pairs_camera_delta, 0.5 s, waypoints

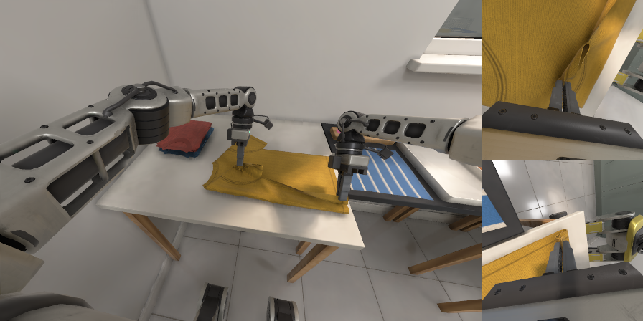R 292 103 467, -10 99 9, -12 7 -99, 5. L -3 4 560, -6 92 38, -14 37 -92, 4. Base. Camera 439, 0 -71 -70

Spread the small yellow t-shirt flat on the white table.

R: position x=-1 y=+1 z=+0 grip=+1 | L: position x=-4 y=+3 z=-6 rotation rx=-1.4 ry=-0.4 rz=+0.4 grip=+2 | base forward=+0 left=+0 turn_left=+0.0
